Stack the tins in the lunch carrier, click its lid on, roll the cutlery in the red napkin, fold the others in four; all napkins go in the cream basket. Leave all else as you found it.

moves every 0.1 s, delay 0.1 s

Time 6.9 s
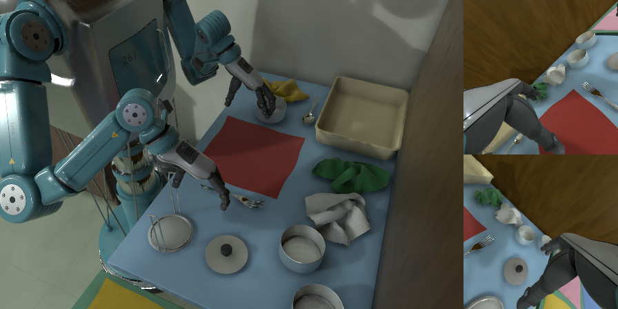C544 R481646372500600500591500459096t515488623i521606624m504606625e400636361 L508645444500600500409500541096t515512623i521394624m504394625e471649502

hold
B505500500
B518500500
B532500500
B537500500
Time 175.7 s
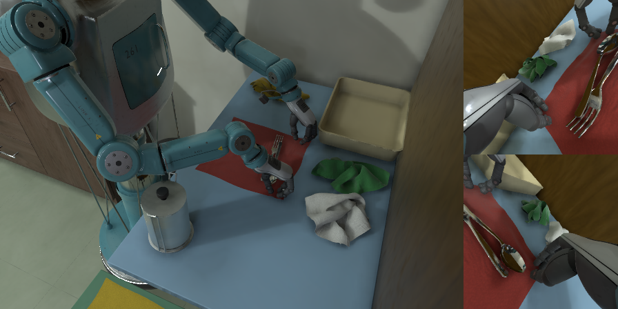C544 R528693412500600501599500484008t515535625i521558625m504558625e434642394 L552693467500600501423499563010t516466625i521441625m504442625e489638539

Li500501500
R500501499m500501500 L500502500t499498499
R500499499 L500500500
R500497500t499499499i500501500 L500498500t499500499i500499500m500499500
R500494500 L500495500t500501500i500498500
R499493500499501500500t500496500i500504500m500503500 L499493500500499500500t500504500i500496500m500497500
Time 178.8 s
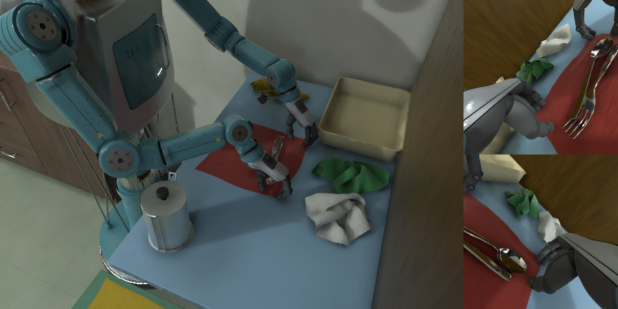C544 R525692412500600500591500459035t515522624i521572625m504572625e433645400 L551693465500600500425500566035t515478624i522428625m504428625e488639539

hold
R500501500 L500501500
R500502500 L500502500
R500503500 L500503500
R500504500 L500505500
Rt500500501
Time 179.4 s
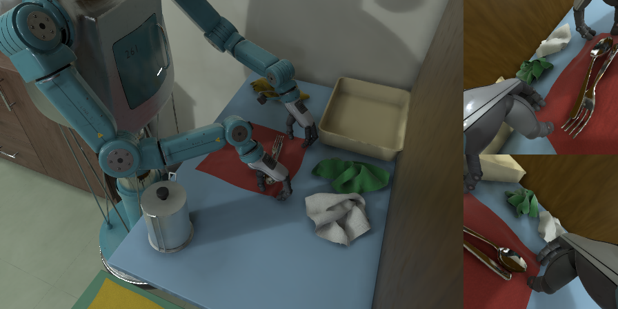C544 R526693412500600500591500459035t515521624i521572625m504572625e433645400 L551693465500600499425500566035t515478624i521429625m504428625e488639538

R500505500m500501501 Li499499500
Lt501500500
Lt501500501
hold
Lm500500501
Rt500501500
Rt500504499i500499500m500499500 Lt501496499i500501500m500501500
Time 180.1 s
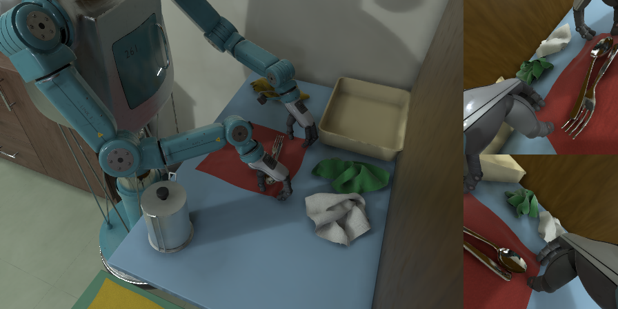C544 R526693412500600500591500459036t515521625i521572625m504572625e433645400 L551693465500600500425500566035t515478625i520428625m504428625e488639538

R499504500t501511498i500495499m500497499 Lt501488498i500506499m500503499
Rt502517496i500491498m500495498 Lt502482496i500511498m500505499
Rt502517496i500490498m500495499 L499504500t501484496m500505499
Rt502518494i500488497m500493498 Lt501484495i500511497m500506498
R500503500t501511496i500492498m500495499 L499503501t500493498i500505499m500504500
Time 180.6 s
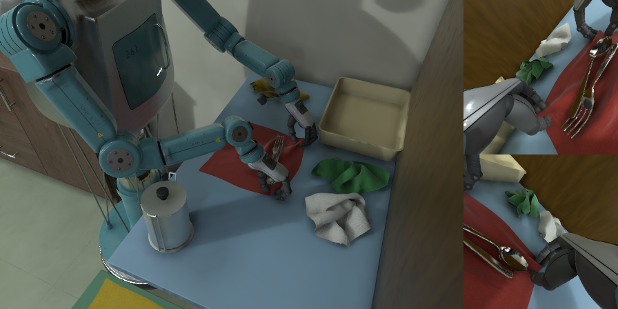C544 R526693412500600500591500459012t517538621i521563623m504566623e433645400 L551693465500600500425500566011t516462621i520438623m504434624e488639538

Rt498485504i500508503m500503502 L499503501t500500501i500501501m500502501
R500500500t498480506i500513504m500507504 L500500500t499506503i500497502m500500502
Rt498481505i500514504m500508504 Lt500504502i500498501m500500501
Rt499491502i501511503m500506503 Lt500501501i501500500m500501500
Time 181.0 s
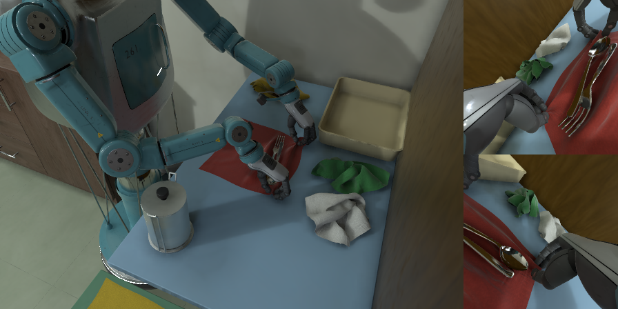C544 R526693412500600500591500459022t515529624i521566625m504567625e433645400 L550693465500600500425500566007t516460622i520440624m504437624e488639538

Li500502500m500502500
Ri501506501
Rt501500500i500504500 Li500501500
Rt500502500i500503500m500502500 Lt500501501i500499501m500500501
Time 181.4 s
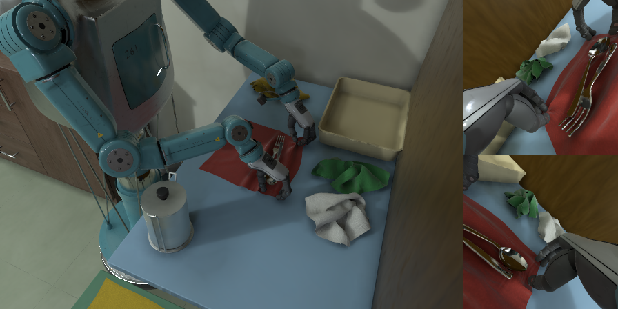C544 R526692412501600500591499459032t515524625i521572627m504570626e433645400 L550693465500600500425500566005t516461622i521442624m504439624e488639538

Ri500501500m500501500 Lt499503501i500498501
Rt500502500 Lt499504501
Rt500502499i500498499 Lt499503501
R500504500500500500500t501505499i500493499m500498499 Lt500502501
R499504500499500499500t501513497i500488497m500495498 L500503500t500503501i500497501m500499501
R499503500499500498500t502520494i499484496m500492497 Lt500502501
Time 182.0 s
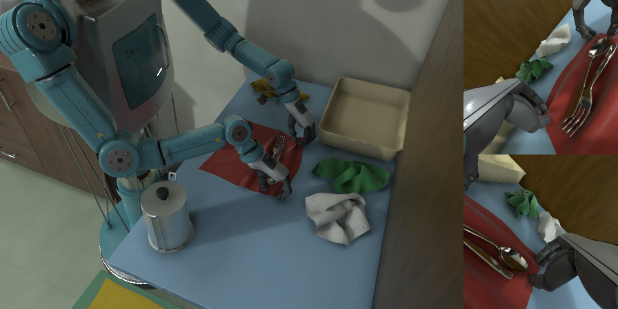C544 R526693412501600499591498459023t515529624i521566625m504568625e433645400 L551693465500600500425500566009t515464623i521441624m504439625e488639538

R499503500499500498500t502522492i499485495m500492497 Lt501493498i500503499m500502499
R500501499499500498500t502517494i499489496m500493498 Lt502484495i500510497m500505499
R501501500t501510497i500493498 Lt503478491i500514495m500507497
Rt501508497m500497500
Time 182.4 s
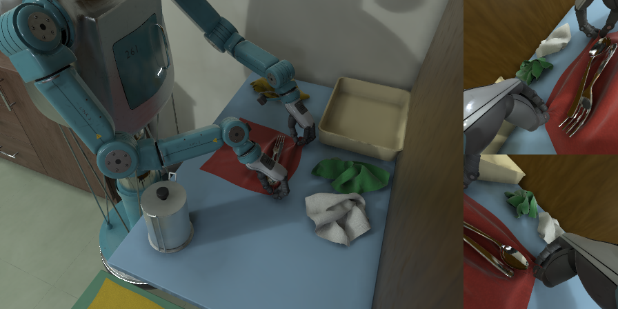C544 R526693412504600498591496459000t517544620i520557623m504559622e431646400 L551693465500600500425500566000t517458622i521444624m504443623e488639538

R500502500t500505499i500494499m500499501 L500503500t501483492i499512495m501505498
Rt500501500i500496499
Rt499498501i500498500m500501501 Lt502485494i499512496
R500504500t499497502i500499501 L500504501t502486494i499511496m500501500
